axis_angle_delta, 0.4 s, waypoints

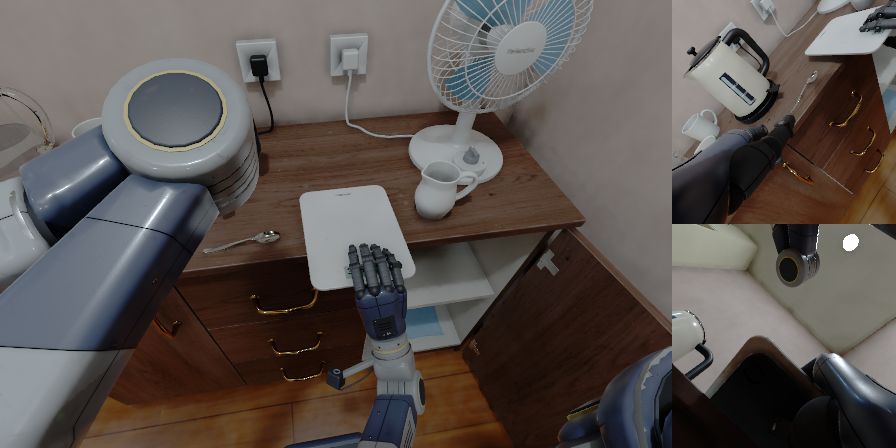R 418 -99 826, 99 3 17, -17 18 97, 7, tips 17 34 124, 23 58 126, 5 55 125, -12 53 122, -28 53 109. L 300 275 896, 1 0 -100, -93 38 -1, 0, tips 64 -95 80, 23 -81 105, 5 -84 111, -13 -79 106, -32 -69 91. Camera 110 -12 1279, 64 -10 -76, -16 -99 0

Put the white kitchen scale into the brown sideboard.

right position: -6.6 -0.3 2.2; rotation: 0.15 -0.98 -0.13 0.5; gripper: 0.0; thumb: 0.4 3.9 -2.1; index: -0.3 -2.5 -1.2; middle: 0.0 -1.2 -0.7; ring: 0.1 -0.7 -0.3; little: 0.0 0.1 0.0
left position: 0.0 0.0 0.0; thumb: 0.0 0.0 0.0; index: 0.0 0.1 0.0; middle: 0.0 -0.1 0.1; ring: 0.0 -0.1 0.1; little: 0.0 0.0 0.0
